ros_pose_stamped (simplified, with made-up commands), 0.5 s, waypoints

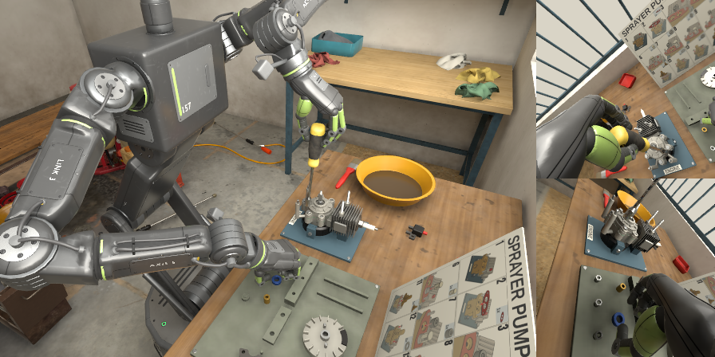R 419 -204 849, 2 5 -100, 53 85 5, 19, tips 16 23 106, 17 71 107, 6 44 74, -10 41 66, -21 39 60. L 429 -40 1115, -8 7 -99, -99 -7 7, 22, tips 15 -28 124, 21 -65 125, 4 -66 125, -13 -61 121, -28 -62 109. Base. Camera 627 -635 1476, -37 71 -60, 89 45 -2
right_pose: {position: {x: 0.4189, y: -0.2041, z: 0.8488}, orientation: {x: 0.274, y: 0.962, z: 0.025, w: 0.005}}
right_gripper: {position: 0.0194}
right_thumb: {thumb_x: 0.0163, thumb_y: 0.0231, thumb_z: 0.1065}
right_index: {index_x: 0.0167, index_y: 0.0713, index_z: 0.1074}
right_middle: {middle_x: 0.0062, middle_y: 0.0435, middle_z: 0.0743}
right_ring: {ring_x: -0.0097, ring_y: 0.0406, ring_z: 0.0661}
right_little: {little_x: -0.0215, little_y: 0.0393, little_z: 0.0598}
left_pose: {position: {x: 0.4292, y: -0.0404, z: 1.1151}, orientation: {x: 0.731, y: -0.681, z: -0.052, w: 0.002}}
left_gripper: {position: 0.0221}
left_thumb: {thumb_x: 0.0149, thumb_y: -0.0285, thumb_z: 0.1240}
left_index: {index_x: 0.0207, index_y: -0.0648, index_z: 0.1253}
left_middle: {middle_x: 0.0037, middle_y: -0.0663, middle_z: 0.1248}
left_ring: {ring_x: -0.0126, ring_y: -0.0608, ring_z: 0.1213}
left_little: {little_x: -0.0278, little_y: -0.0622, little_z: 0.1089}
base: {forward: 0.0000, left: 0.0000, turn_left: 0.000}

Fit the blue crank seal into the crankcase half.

right_pose: {position: {x: 0.4193, y: -0.2068, z: 0.8271}, orientation: {x: 0.281, y: 0.959, z: 0.021, w: 0.001}}
right_gripper: {position: 0.0197}
right_thumb: {thumb_x: 0.0164, thumb_y: 0.0222, thumb_z: 0.1066}
right_index: {index_x: 0.0162, index_y: 0.0705, index_z: 0.1076}
right_middle: {middle_x: 0.0062, middle_y: 0.0435, middle_z: 0.0744}
right_ring: {ring_x: -0.0097, ring_y: 0.0406, ring_z: 0.0662}
right_little: {little_x: -0.0212, little_y: 0.0395, little_z: 0.0598}
left_pose: {position: {x: 0.4292, y: -0.0405, z: 1.1155}, orientation: {x: 0.731, y: -0.681, z: -0.052, w: 0.002}}
left_gripper: {position: 0.0071}
left_thumb: {thumb_x: 0.0159, thumb_y: -0.0493, thumb_z: 0.1171}
left_index: {index_x: 0.0200, index_y: -0.0533, index_z: 0.1219}
left_middle: {middle_x: 0.0040, middle_y: -0.0579, middle_z: 0.1217}
left_ring: {ring_x: -0.0126, ring_y: -0.0616, ring_z: 0.1213}
left_little: {little_x: -0.0277, little_y: -0.0622, little_z: 0.1089}
